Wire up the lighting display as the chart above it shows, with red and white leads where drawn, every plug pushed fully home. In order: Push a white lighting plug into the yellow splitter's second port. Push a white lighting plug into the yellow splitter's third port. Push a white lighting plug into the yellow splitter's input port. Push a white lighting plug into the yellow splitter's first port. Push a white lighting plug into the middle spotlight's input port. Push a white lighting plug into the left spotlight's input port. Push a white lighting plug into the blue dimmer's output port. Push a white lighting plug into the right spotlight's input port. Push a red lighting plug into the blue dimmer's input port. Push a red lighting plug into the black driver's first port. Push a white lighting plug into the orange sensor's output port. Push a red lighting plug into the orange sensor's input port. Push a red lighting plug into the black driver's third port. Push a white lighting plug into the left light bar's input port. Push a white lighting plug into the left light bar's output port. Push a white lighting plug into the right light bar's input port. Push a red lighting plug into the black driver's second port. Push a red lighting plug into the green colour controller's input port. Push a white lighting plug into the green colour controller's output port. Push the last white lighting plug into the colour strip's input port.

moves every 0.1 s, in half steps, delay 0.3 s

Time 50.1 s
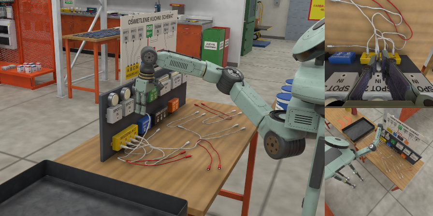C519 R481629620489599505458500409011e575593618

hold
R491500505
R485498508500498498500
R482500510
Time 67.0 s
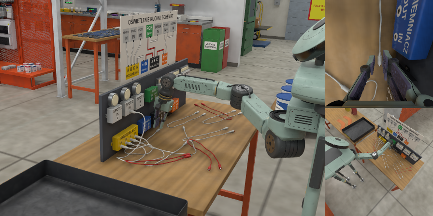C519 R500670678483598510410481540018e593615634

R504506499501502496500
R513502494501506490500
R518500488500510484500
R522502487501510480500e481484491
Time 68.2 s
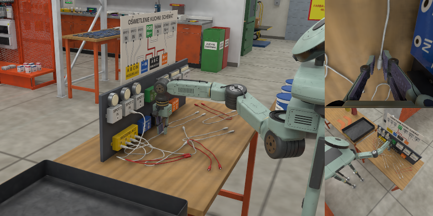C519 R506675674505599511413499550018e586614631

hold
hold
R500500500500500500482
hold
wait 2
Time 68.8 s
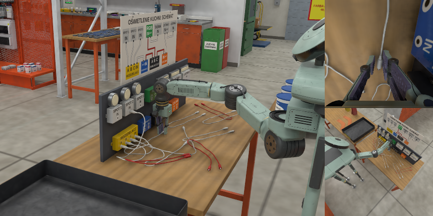C519 R506675674505599511413499549018e586614631

hold
hold
R504496499
R511486495
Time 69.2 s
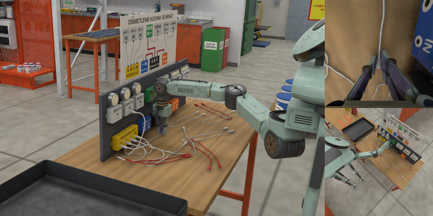C519 R506675674505599511413499550011e586614631

R511468495
R507448497
R511428495500494500500
R522410489500484500500e527450494
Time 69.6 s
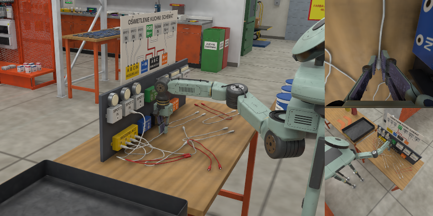C519 R508673674505599511413499550011e587613632

R534398475500470500500e545440494
R543394456498454500500e561440495
R528408433498446498500
R497426409500444498500
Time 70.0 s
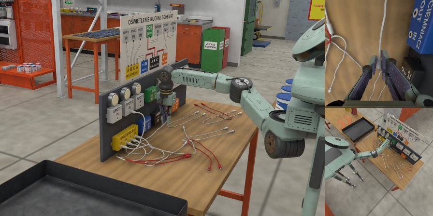C519 R511656672504599512409499542011e591606631

R470442389500444498500e500468486
R456458387498448498500e478478485
R446464383498450498500e461502492
R446466385498452500500
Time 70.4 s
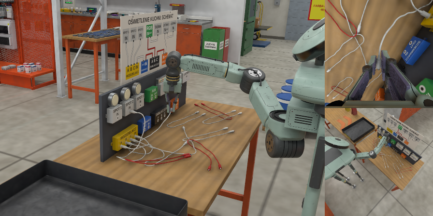C519 R514637655499599514400499503011e602595629

R448464387498452500500
R448462385498452500500
R446464385500452500500e442484469
R447466389500454500500e441480463
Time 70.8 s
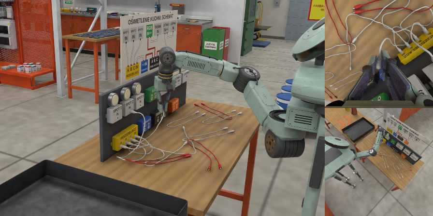C519 R504629630495599512406500466011e595593627

R439470388500448500500e431490460
R432482397500442500500e423502459
R423510430500442500500e427516463
R419544484498452500500e437532475
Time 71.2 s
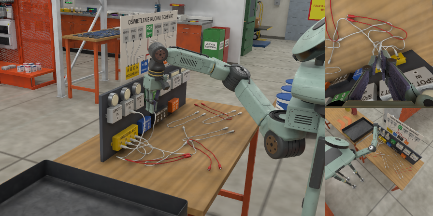C519 R492621605492599510424500435011e582590620

R428556522498470502500
R443544528500486502500
R465526519
R486510510502500502500
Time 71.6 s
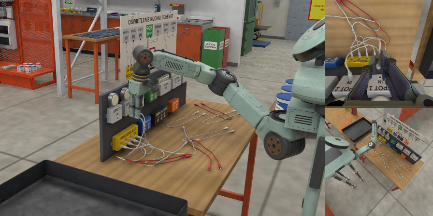C519 R476625594490599505455500411011e566593612

hold
hold
hold
hold
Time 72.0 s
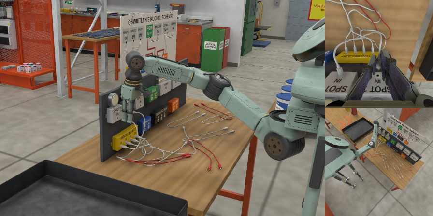C519 R469630597489599505458500409011e560597610

R487498508500498500500
R476498513500496500500
R476500511502496502500
R482500510
R487498508501500506500
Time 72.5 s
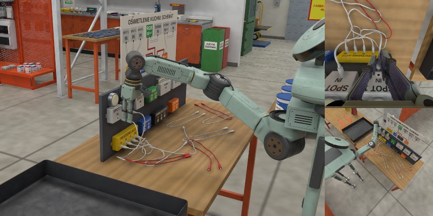C519 R468630598489599505459500409011e560597610

R485500508503502507500
R483500508
R483498508
R485500508501500504500
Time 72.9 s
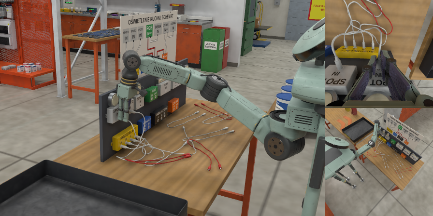C519 R465630600488599505461500408011e557598607

R489500505
R495500503
R502500500
hold
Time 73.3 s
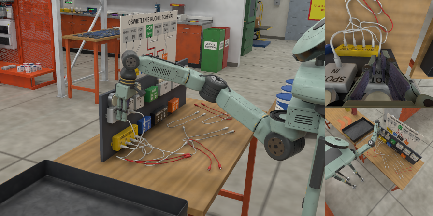C519 R463630601487599506460500408011e556599606

hold
R500500500500500500511
hold
hold
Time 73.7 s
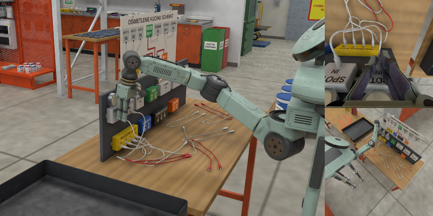C519 R463630601485599507460500408011e557598608

hold
R504496499
R518478490e516482504
R535458483500504500500e525470508
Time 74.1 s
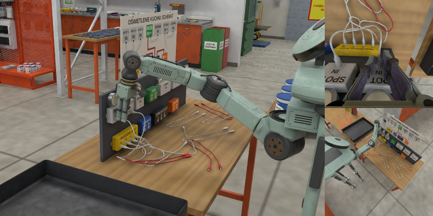C519 R463630601485599507460500408022e557599608

R548448477500528500500e529464506
R556450474498556498500e530460500
R560456476496576497500e529460498
R563466487496586497500e530464500
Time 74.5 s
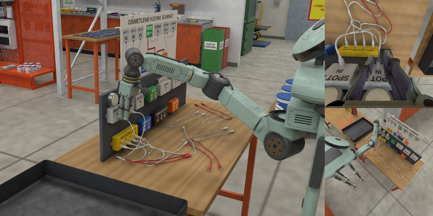C519 R467625599485599507459500409022e560595609

R570492522496580497500e546476519
R576518559496566497500e565492540
R572538589496544497500e571512553
R564550604498522498500e571524555
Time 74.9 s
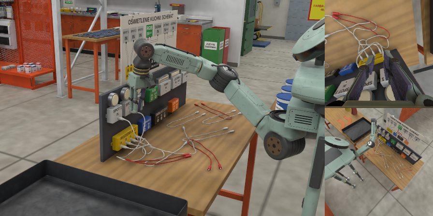C519 R480616594491599512419499441022e568587609

R557556607498510498500e570530550
R555556607498508498500e566532544
R557558609500508500500e565534540
R555556607500508500500e560534533
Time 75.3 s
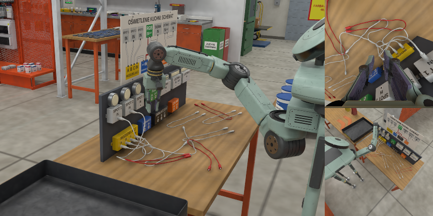C519 R495623612496599513404499472022e583588620

R557556609500508500500e559534529
R557556609500508500500e553534526
R555556609500506500500e547534521
R553556607500506498500e538536518
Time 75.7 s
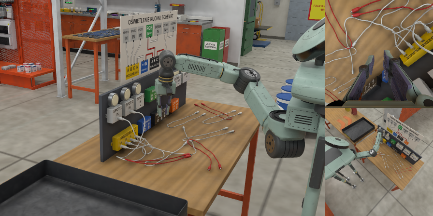C519 R507635635497599512403500477022e597595629

R557558609500508500500e538534516
R556554605500508500500e533532513
R554552603502508500500e523532511
R549552596502506500500e517532509
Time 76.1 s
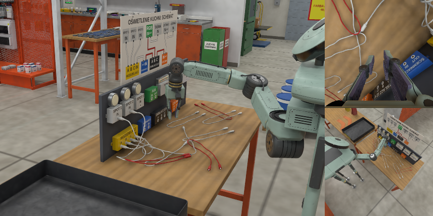C519 R519648659498599512402500483022e608603634

R538540576502504500500e509524505
R527526552502504500500
R513512524
R503504508
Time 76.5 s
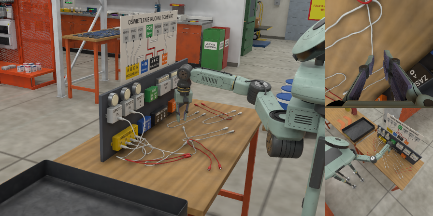C519 R531660682498599511401500488022e613611636

hold
hold
hold
hold
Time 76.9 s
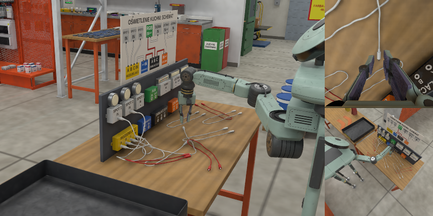C519 R535663689498599512401499490022e613613637

R500524498
R500550498500502498500
R500556498
R500544498500502500500
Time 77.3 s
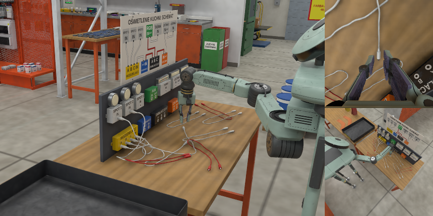C519 R534664689498599512401500490022e613613637

R500528500
R500516500500500500478e502502500
hold
hold
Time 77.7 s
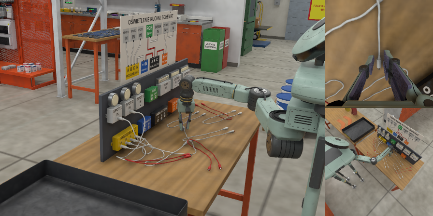C519 R535674688499599512400500491022e614618638

hold
hold
hold
R500496500
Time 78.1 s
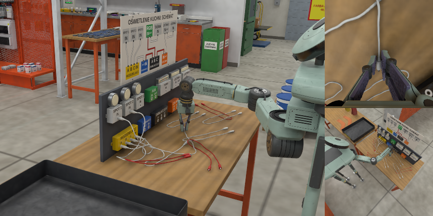C519 R535675688499599512400500491012e614619638

R500470500
R497440495500494500500
R484420482500474500500e495462491
R470418467500450500500e491462491
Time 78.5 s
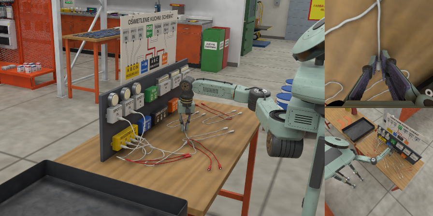C519 R535675688499599512400501491011e614619638

R460428454498428500500e487470492
R451440444498416500500e483480493
R441454433500412500500e472488496
R431472421500416500500e464498497
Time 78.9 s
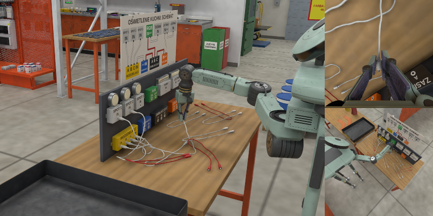C519 R530658683496599512406500465011e613612636

R424508412500436500500e460508498
R422544412498460500500e454520499
R422566424498480500500e450530499
R427566443500492500500e448532497
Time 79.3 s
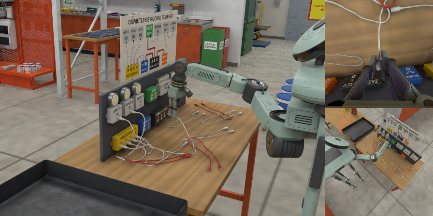C519 R517649668490599507445500416011e608609635

R439554473500496500500e451524493
R455534502
R477516509500500502500
hold
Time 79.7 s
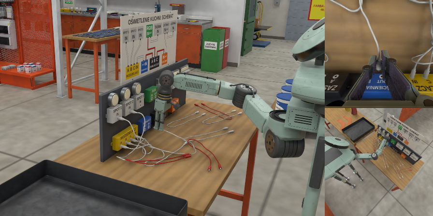C519 R501663653490599505458500409011e596614635

hold
hold
hold
R489500506502500502500
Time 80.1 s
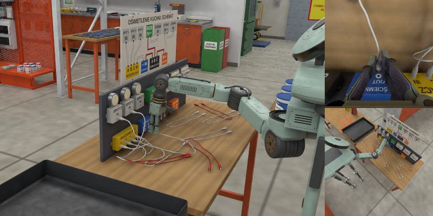C519 R496666654489599505458500409011e591616634

R480498511501498504500
R480500509501498504500
R483500508501500504500
R485500508503500505500
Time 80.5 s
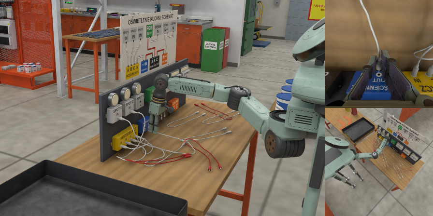C519 R495666655488599506458500409011e590616633

R485500508503500505500
R482500510
R482500510
R487500506
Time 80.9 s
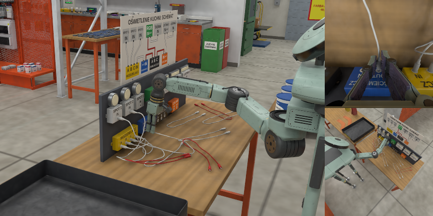C519 R492666656486599506459500409011e588617633

hold
R495500503
R500500500
R502500500
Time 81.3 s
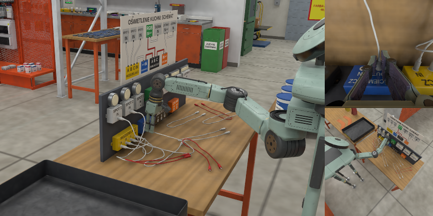C519 R491666657487599506459500409011e586618632

hold
hold
hold
hold
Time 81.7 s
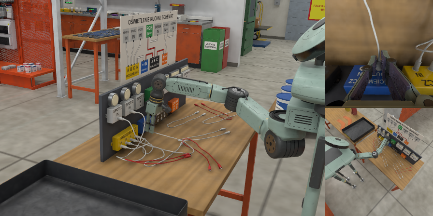C519 R491666657485599507459500409011e587618633

hold
R502498502
hold
hold
R502498500500500500511
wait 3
R509490495
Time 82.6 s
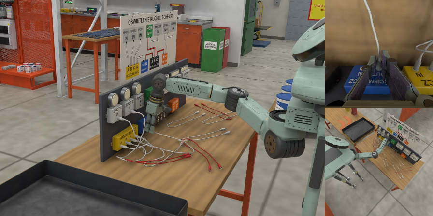C519 R491666657485599507459500409014e588618633

R524470489
R543448480500514500500e542466506
R557438472498538498500e548452503
R565438467497562495500e547448499
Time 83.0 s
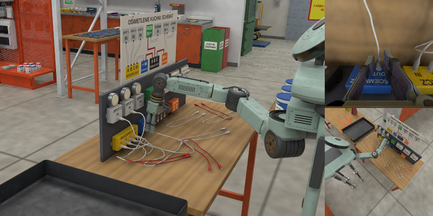C519 R492664656485599507459500409022e588617633

R570442462493578493500e545448494
R573456456491586495500e545456494
R576468448491590495500e549462495
R577486442491590495500e553470496
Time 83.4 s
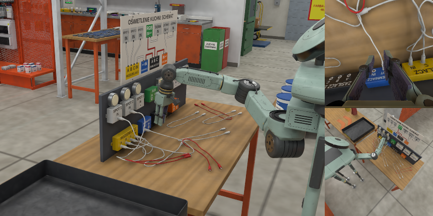C519 R505651650489599510431500427022e599608634

R578502438490592497500e559474494
R560532448490584499500e551490497
R531568468492568499500e528512504
R506582487492546499500e503528510
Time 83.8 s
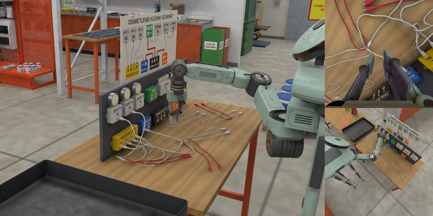C519 R521646638498600508401499485022e610600633

R490568499496522499500e490528511
R488542502498506500500e489518506
hold
hold
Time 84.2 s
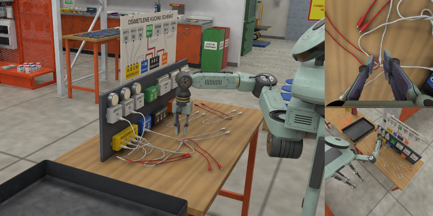C519 R527659633501600504404500529022e617601633

hold
R498526498500504502500
R497552495500508502500
R497560495500506500500
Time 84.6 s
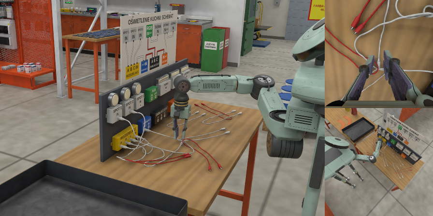C519 R526663633501600503405500530022e615603634

R498548498500504500500
R500528498
R500512500
R500504500
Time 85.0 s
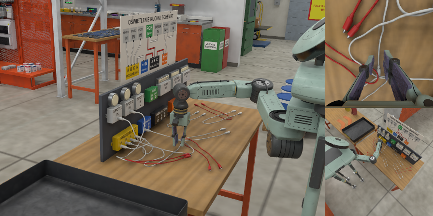C519 R525673632501600503406500534022e615608635

hold
hold
R500500500500500500478
hold
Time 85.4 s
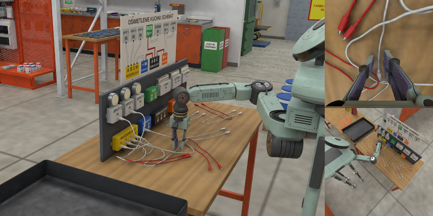C519 R525676632501600503406500534022e615610636

hold
hold
hold
hold
hold
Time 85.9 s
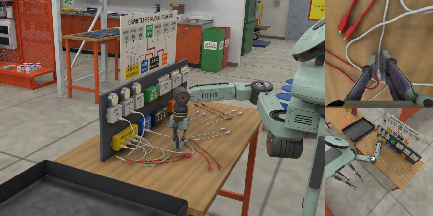C519 R525676632501600503406500534008e615610636

hold
R498500498
R492498483e492490497
R487496466
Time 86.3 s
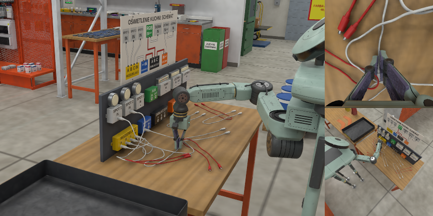C519 R525676632501600503406500534003e615610636

R486496460
R489496464500500500519
R495498481
R497500493
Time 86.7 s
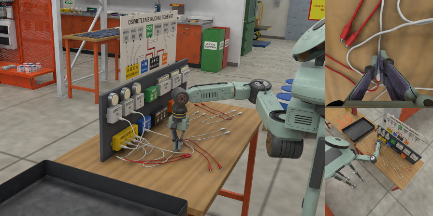C519 R523675627501600503406500534003e613609636

hold
hold
hold
R502500502
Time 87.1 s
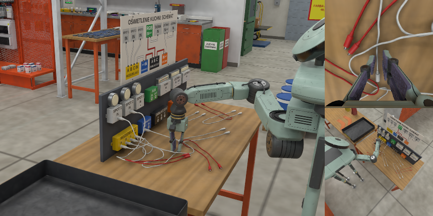C519 R522675624501600503406499534021e611608635

R506500515
R512502530
R513502536
R512502532
R507502519e508496499
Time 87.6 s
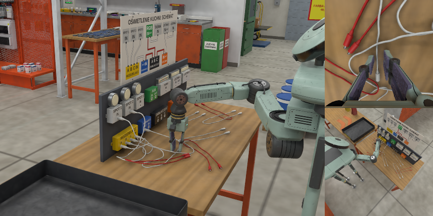C519 R523675625501600503406500534022e612608635

hold
hold
hold
R500500500
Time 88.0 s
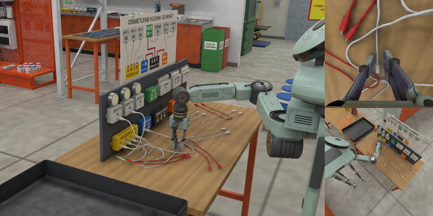C519 R525675631501600503406500534022e615609636

R500500502
R501500506
R505500511500500500478
R505500509
R501500504
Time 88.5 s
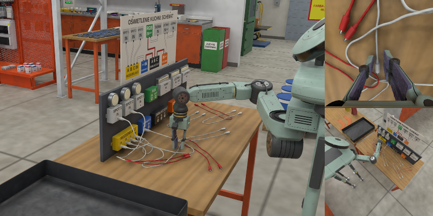C519 R525675632501600503406500534022e615609636

hold
hold
hold
R500496500
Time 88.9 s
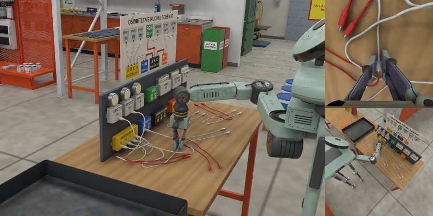C519 R526675633501600503406500534011e615609636

R500470500
R500440500500496500500
R494412499502478500500e495462489
R486396496502458500500e486456486
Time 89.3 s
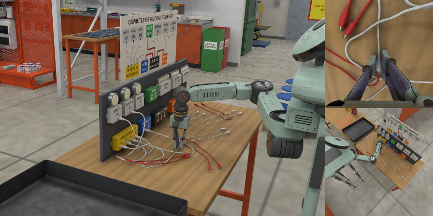C519 R526675633501600503406500534011e615609636

R479382493502436498500e476462486
R471380492502418498500e464468487
R462384497502408498500e454470485
R455398504502408500500e443480486
